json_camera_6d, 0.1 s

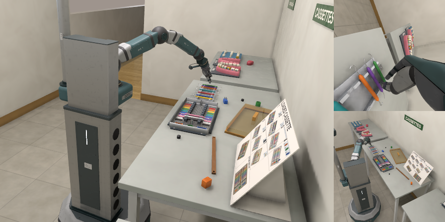R 304 -213 1979, 37 91 18, 28 -30 91, 3, tips 16 34 124, 15 60 126, 6 44 74. Base. Camera 656, 7 -91 -41
{"arm": {"position": [0.304, -0.213, 1.979], "rotation": [-0.883, 0.290, 0.370, 0.284, -0.299, 0.911], "gripper": 0.003, "thumb": [0.016, 0.034, 0.124], "index": [0.015, 0.060, 0.126], "middle": [0.006, 0.044, 0.074]}, "base": [0.000, 0.000, 0.000]}

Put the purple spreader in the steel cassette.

{"arm": {"position": [0.304, -0.210, 1.976], "rotation": [-0.882, 0.290, 0.371, 0.285, -0.296, 0.911], "gripper": 0.004, "thumb": [0.016, 0.034, 0.124], "index": [0.015, 0.060, 0.126], "middle": [0.006, 0.044, 0.074]}, "base": [0.000, 0.000, 0.000]}
